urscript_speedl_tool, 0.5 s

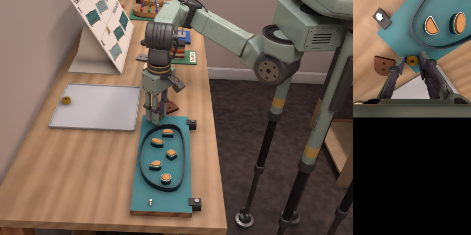R -20 645 866, 0 100 0, -64 0 -77, 34. Base. Camera 687, 3 60 80, 100 -6 0

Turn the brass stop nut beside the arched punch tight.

speedl(in_tool([-0.001, 0.001, 0.000, 0.00, 0.00, -0.01]), a=5)
rq_move(212)
set_base([0.000, 0.000, 0.000])
